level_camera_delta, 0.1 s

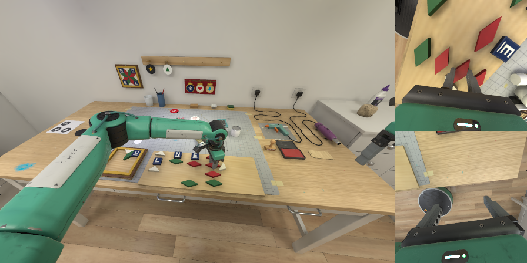R 534 298 249, 0 100 0, 100 0 -3, 110. L 76 532 424, 0 100 1, -28 -1 96, 29. Base. Camera 560, 0 61 79, 100 0 0

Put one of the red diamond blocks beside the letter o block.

L500497500500500500495 B500500500
